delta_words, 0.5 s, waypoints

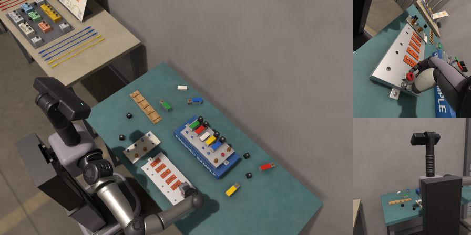R 81 1426 397, 1 100 -1, -43 1 90, 17, tips 12 18 104, 13 60 105, 5 36 62, -9 34 55. Base. Camera 2323, 3 86 51, 100 -4 0

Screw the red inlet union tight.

R right 1 down 1 away 1 tipaway 0 close 10t500508500i500493500m500500500r500500500 B500500500
